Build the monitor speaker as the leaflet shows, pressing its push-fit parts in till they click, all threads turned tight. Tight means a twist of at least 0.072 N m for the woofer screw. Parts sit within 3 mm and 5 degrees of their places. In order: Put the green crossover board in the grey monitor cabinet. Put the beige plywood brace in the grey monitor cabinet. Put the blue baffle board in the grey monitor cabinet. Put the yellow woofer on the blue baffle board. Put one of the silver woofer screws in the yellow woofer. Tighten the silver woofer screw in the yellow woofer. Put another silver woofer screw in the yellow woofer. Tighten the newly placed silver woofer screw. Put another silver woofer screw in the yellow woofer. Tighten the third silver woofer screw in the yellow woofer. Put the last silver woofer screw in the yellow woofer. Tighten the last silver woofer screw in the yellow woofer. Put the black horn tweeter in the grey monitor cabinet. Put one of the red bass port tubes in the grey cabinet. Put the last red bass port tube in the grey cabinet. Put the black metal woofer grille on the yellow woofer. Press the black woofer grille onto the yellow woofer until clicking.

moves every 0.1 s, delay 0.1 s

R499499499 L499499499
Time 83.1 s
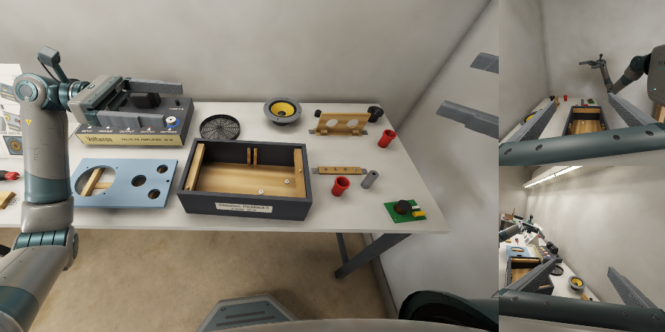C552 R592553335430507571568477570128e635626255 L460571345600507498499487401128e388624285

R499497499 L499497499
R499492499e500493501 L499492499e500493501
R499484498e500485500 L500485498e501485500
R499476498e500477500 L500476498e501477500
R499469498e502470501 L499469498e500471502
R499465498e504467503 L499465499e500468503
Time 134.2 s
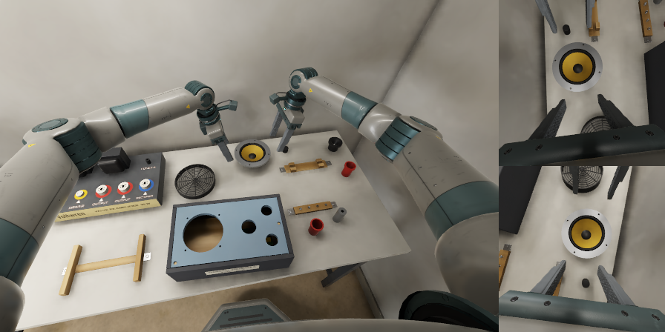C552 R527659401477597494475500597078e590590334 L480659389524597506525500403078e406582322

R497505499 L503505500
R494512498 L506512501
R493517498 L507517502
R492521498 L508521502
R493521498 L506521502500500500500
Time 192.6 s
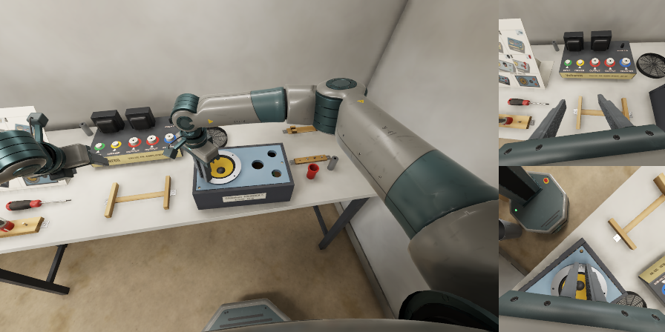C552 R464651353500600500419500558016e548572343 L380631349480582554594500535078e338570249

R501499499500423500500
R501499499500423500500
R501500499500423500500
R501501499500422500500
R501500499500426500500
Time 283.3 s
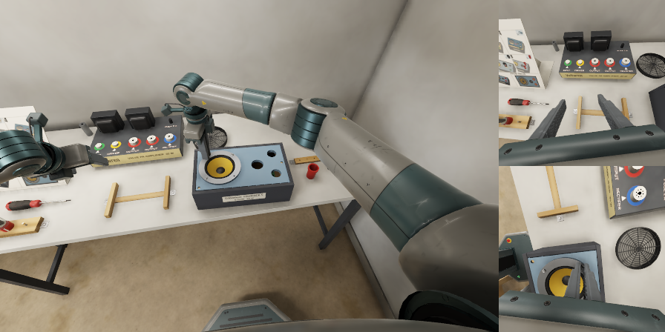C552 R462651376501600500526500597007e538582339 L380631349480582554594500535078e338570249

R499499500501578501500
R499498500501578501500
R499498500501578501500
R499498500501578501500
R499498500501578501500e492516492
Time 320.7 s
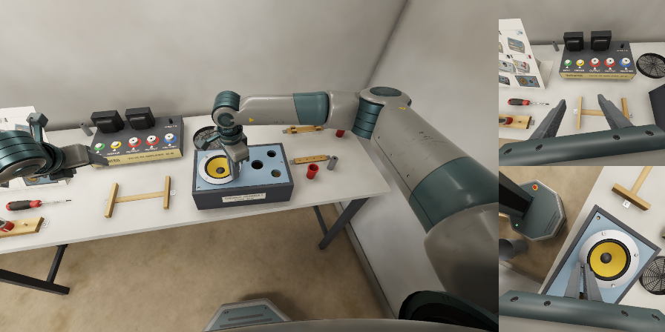C552 R488651355501600500459501591008e571577342 L379631349480582554594500535078e338570249

R500499499501577500500
R500499500500578500500
R500499500500578501500
R500499500501578501500
R500499500501577500500
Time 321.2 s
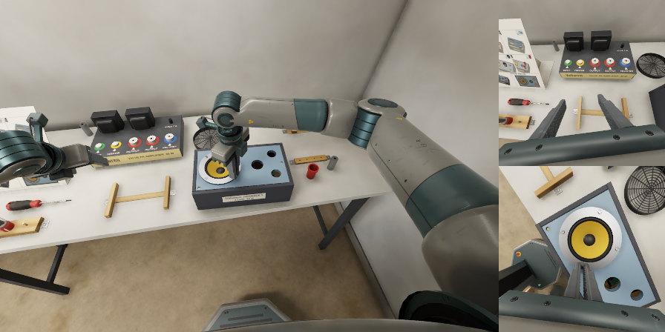C552 R488651355501600499559500581008e571583341 L380631349480582554594500535078e338570249

R500499500501577500500
R500499500501577500500
R500499500501577500500
R500499500501578500500
R500499500501578500500
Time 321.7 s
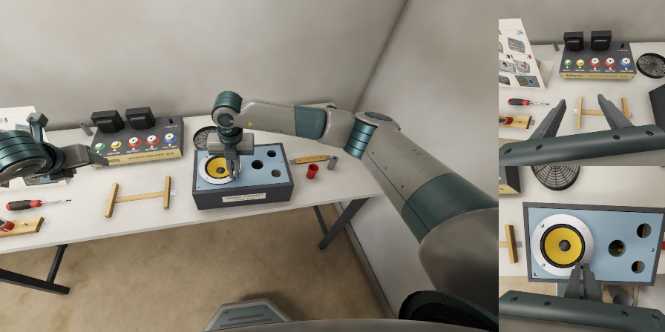C552 R488651355500600500600500490008e571591338 L380631350480582554594500535078e338570249

R500499500501578500500e495518493
R501499500501573500500
R501498500500554501500
R501498500500528501510
R501498500500490500508
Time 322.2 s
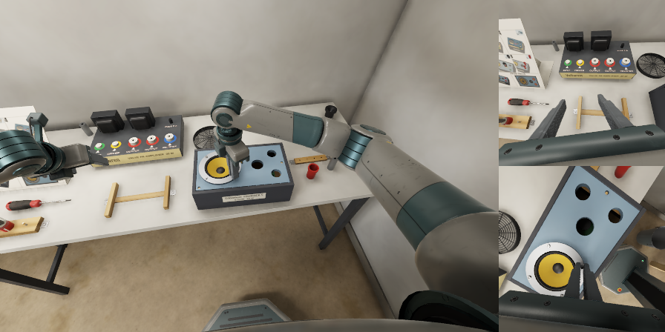C552 R487651355500600500546500411008e569597335 L380631350480582554594500535078e338570249

R501498500501458500500
R501498499501437500500
R501499498500427500500
R501499499500424500500
R501499499500423500500
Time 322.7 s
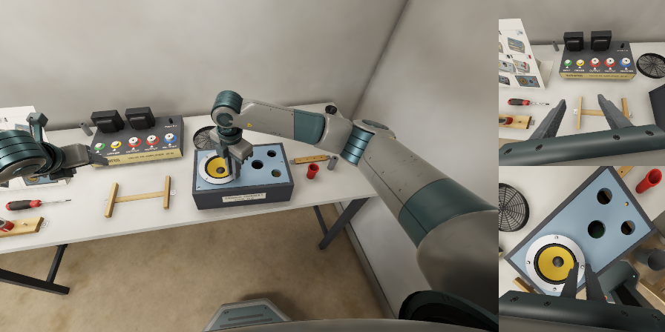C552 R487650355500600500580500440016e570593337 L380631350480582554594500535078e338570249

R501499499500423500500
R501499499500423500500
R501499499500422500500
R502499499500422500500
R501499499499422500500
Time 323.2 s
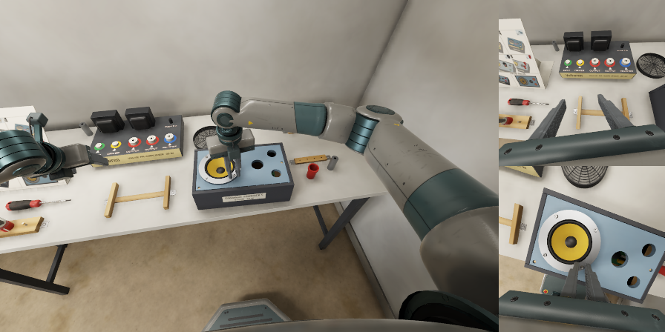C552 R487650355500600501592499539016e571585340 L380631349480582554594500535078e338570249

R501499499499423500500
R501499499499423500500
R501498499500423501500
R501499499500423501500
R502499499500423500500
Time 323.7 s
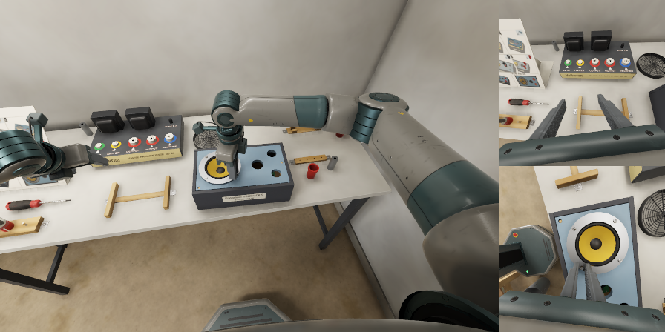C552 R487650355500600500512500599016e571579342 L380631349480582554594500535078e338570249

R501499499500423500500
R501499499500422500500
R501499500500422500500
R501499499500422500500
R501499499500423500500
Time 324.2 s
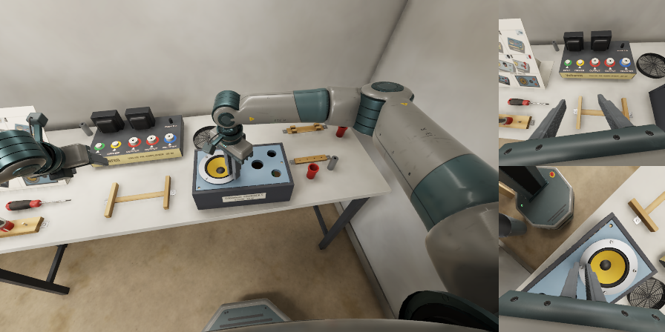C552 R487650355500600500420500560016e571574343 L380631349480582554594500535078e338570249

R501498499500423500500
R501499499500423500500
R501499499500423500500
R502500499500423500500
R501499499500426500500
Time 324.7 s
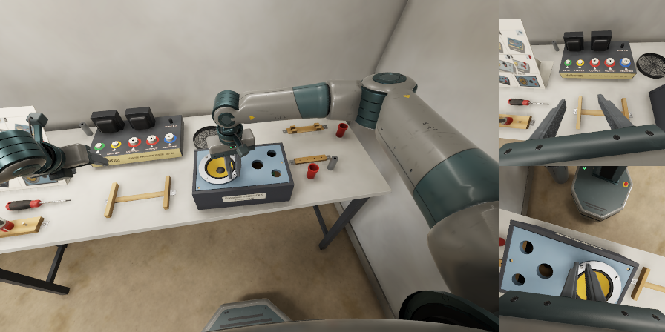C552 R487650355500600500408500461016e571569344 L380631349480582554594500535078e338570249

R501500499500445500500
R501499499
hold
hold
hold
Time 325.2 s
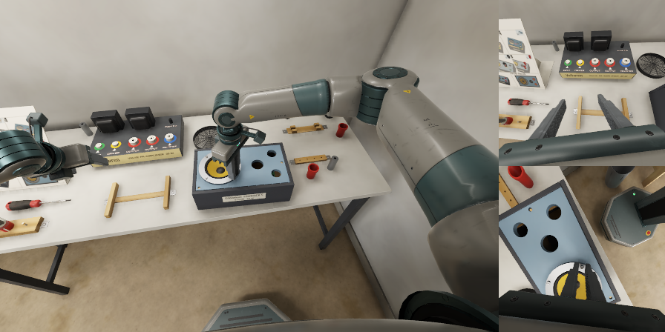C552 R487650355500600500453500412016e571567344 L380631349480582554594500535078e338570249

hold
R501499499500500500484
hold
hold
hold
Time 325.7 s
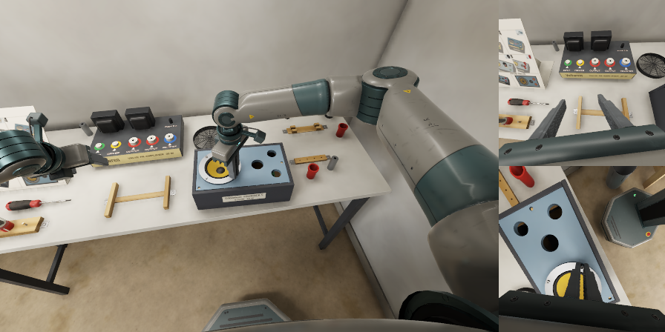C552 R487650355500600500454500411007e571567344 L380631349480582554594500535078e338570249

R501499499500504500500
R501499499500523500500
R501499499500546500500
R501499499500564500500
R501499499500573500500
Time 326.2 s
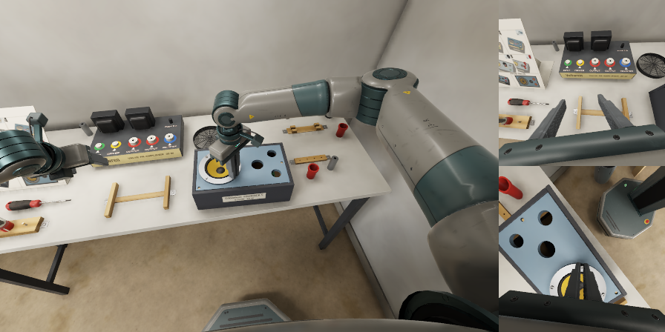C552 R487650355500600500432500427007e571567344 L380631349480582554594500535078e338569249

R501499499500576500500
R501499499500577500500
R501499499500577500500
R501499499500577500500
R500499499500577500500
